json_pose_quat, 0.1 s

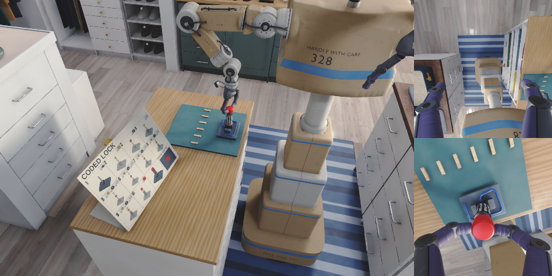R 12 -400 146, 0 0 -100, -92 40 0, 29, tips 0 -23 129, 0 23 130. L 396 82 616, 1 0 -100, 0 -100 0, 126, tips 0 75 146, 0 -74 147. Base. Camera 1119 -258 1062, -69 -16 -70, -22 98 -1
{"right": {"position": [0.012, -0.400, 0.146], "rotation": [0.001, 0.550, -0.835, 0.000], "gripper": 0.029, "thumb": [0.000, -0.023, 0.129], "index": [0.000, 0.023, 0.130]}, "left": {"position": [0.396, 0.082, 0.616], "rotation": [0.000, -1.000, 0.001, -0.006], "gripper": 0.126, "thumb": [0.000, 0.075, 0.146], "index": [0.000, -0.074, 0.147]}, "base": [0.000, 0.000, 0.000]}

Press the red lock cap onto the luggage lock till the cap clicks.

{"right": {"position": [0.013, -0.400, 0.145], "rotation": [0.005, 0.550, -0.835, 0.004], "gripper": 0.015, "thumb": [0.000, -0.012, 0.124], "index": [0.000, 0.004, 0.121]}}
